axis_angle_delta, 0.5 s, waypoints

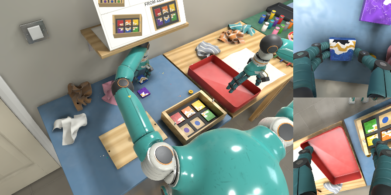R 351 -264 197, 0 0 -100, 0 100 0, 126, tips 0 -75 146, 12 74 147, -12 74 147. L 676 145 20, 0 -1 -100, -44 90 0, 51, tips 0 34 145, 12 -34 147, -12 -34 147. Base. Camera -121 359 862, 60 -19 -78, -26 -97 3

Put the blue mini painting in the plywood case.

left position: -2.1 -3.9 1.1; rotation: 0.05 0.01 -1.00 7.2; gripper: 3.6; thumb: 0.0 -1.0 -0.2; index: 0.0 0.8 -0.1; middle: 0.0 0.9 -0.1
base: 0.0 0.0 0.0
